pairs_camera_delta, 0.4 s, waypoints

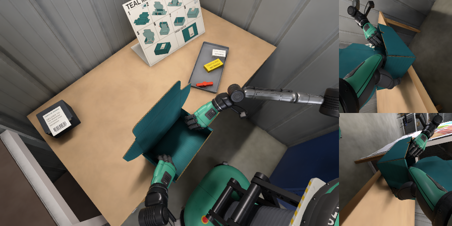R 104 39 738, -48 14 86, -54 73 -42, 4, tips 13 42 123, 21 61 125, 4 61 125, -13 61 122, -28 61 109. L -39 216 650, -39 1 92, -67 69 -29, 26, tips 15 -32 125, 21 -75 126, 4 -71 125, -13 -66 122, -28 -60 110. Base. Camera 1504, -1 -43 -90

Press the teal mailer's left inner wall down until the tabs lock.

R: position x=+1 y=+3 z=+6 rotation rx=+0.7 ry=-0.5 rz=+0.0 grip=-4 thumb thumb_x=+1 thumb_y=+27 thumb_z=-14 index index_x=+0 index_y=-15 index_z=-6 middle middle_x=+0 middle_y=-7 middle_z=-3 ring ring_x=+0 ring_y=-3 ring_z=-1 little little_x=+1 little_y=-1 little_z=+0 | L: position x=-1 y=+0 z=+0 rotation rx=-0.1 ry=+0.1 rz=-0.1 grip=-19 thumb thumb_x=+2 thumb_y=-19 thumb_z=-7 index index_x=+0 index_y=+10 index_z=-2 middle middle_x=+0 middle_y=+5 middle_z=-2 ring ring_x=+1 ring_y=-1 ring_z=-1 little little_x=+1 little_y=-10 little_z=-1 | base forward=+0 left=+0 turn_left=+0.0
